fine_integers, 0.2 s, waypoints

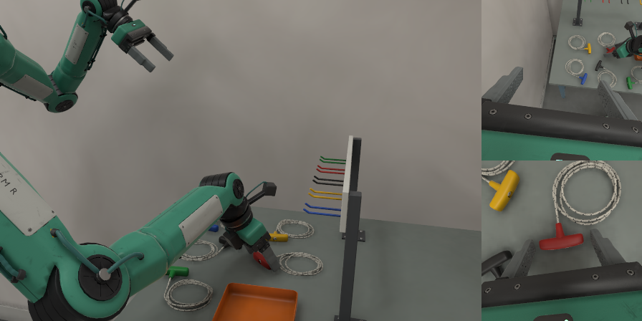R 669 -73 22, 49 13 -86, 26 -97 0, 82. L 509 293 434, 67 -29 -68, -53 -83 -18, 110. Camera 353 -877 511, 30 91 -29, 95 -31 0
66923,-7252,2203,-29366,-3813,-8039,8200,50918,29293,43350,26752,-9005,12225,11000

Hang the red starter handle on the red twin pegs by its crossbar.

66890,-7236,2206,-29340,-3943,-8014,4200,50940,29284,43340,26756,-9016,12237,11000
